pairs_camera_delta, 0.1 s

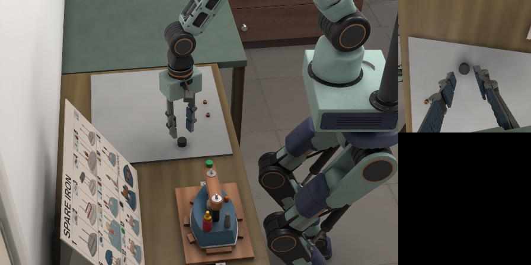R -47 -15 1725, 0 75 66, -86 33 -38, 39. Base. Camera 1988, 1 -75 -66

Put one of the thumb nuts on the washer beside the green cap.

position x=+0 y=+4 z=+4 | base forward=+0 left=+0 turn_left=+0.0
